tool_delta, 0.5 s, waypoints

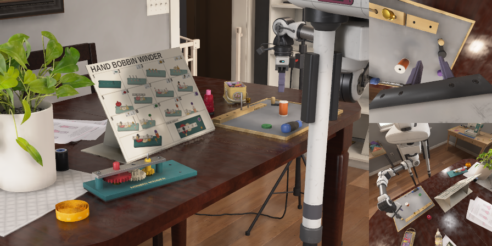R 352 498 2216, -1 100 0, 20 0 98, 41. Base. Camera 583, 0 27 96, 100 1 0

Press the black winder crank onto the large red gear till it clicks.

R487536504499500500500 B500500500
